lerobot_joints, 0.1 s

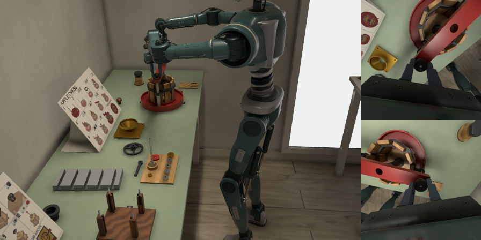R joints 84 17 -89 50 -93 86 -15, 610 -148 226, -1 1 -100, 75 -66 -1, 31. L joints 82 16 -88 72 -97 87 15, 535 54 227, 0 -1 -100, -66 -75 0, 31. Torso joints 496. Base. Camera -395 1560 973, 40 -76 -51, -89 -45 -4
{"right_j1.pos": 83.7, "right_j2.pos": 16.8, "right_j3.pos": -88.9, "right_j4.pos": 50.4, "right_j5.pos": -93.4, "right_j6.pos": 85.6, "right_j7.pos": -14.9, "right_grip.pos": 28, "left_j1.pos": 82.3, "left_j2.pos": 15.5, "left_j3.pos": -88.1, "left_j4.pos": 71.7, "left_j5.pos": -96.9, "left_j6.pos": 87.2, "left_j7.pos": 15.1, "left_grip.pos": 28, "t1.pos": 496.5, "forward.pos": 0.0, "left.pos": 0.0, "turn_left.pos": 0.0}

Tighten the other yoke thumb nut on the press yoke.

{"right_j1.pos": 83.5, "right_j2.pos": 16.8, "right_j3.pos": -88.6, "right_j4.pos": 50.1, "right_j5.pos": -94.0, "right_j6.pos": 86.1, "right_j7.pos": 15.9, "right_grip.pos": 0, "left_j1.pos": 82.8, "left_j2.pos": 15.4, "left_j3.pos": -88.9, "left_j4.pos": 71.1, "left_j5.pos": -95.7, "left_j6.pos": 87.2, "left_j7.pos": -15.2, "left_grip.pos": 0, "t1.pos": 496.5, "forward.pos": 0.0, "left.pos": 0.1, "turn_left.pos": 0.0}
